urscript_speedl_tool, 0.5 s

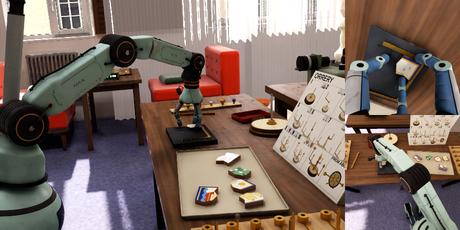R 46 439 1530, -7 100 4, 100 7 5, 67, tips 0 -41 147, 36 20 147, -37 20 148. Base. Camera 1243, -2 25 97, 100 6 0

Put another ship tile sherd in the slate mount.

speedl(in_tool([0.000, -0.004, -0.055, 0.00, 0.00, 0.00]), a=5)
rq_move(110)
set_thumb([0.000, -0.013, 0.000])
set_index([0.012, 0.007, 0.000])
set_middle([-0.012, 0.007, -0.002])
set_base([0.000, 0.000, 0.000])
